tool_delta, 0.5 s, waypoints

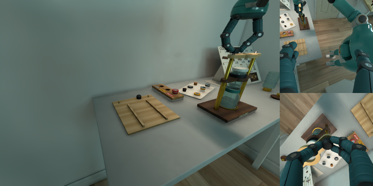R 337 17 428, -1 100 0, -96 -1 28, 15, tips 0 -16 144, 12 16 145, -12 16 146. L -125 -329 164, 69 72 -6, 9 -17 -98, 126, tips 0 75 145, 12 -74 147, -12 -74 147. Base. Head -9 24. Camera 1052, 0 41 91, 100 0 0

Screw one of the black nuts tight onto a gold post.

R502500500500500626485t500521490i500480491m500481492 L500500500 B500500500
